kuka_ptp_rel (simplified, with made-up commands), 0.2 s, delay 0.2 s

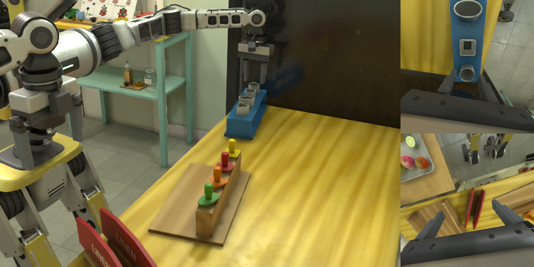R joints 113 62 -81 123 -64 108 -114, 321 -234 1111, 0 0 -100, 0 100 0, 110. L joints 117 88 -113 70 89 -95 72, 345 628 979, 0 -1 -100, -100 0 0, 49. Torso joints 404. Base. Camera 903 -721 1497, -44 78 -45, 87 50 0

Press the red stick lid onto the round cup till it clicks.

L: PTP_REL {A1 -1.09, A2 -1.05, A3 1.62, A4 7.88, A5 1.80, A6 -0.60, A7 9.04}
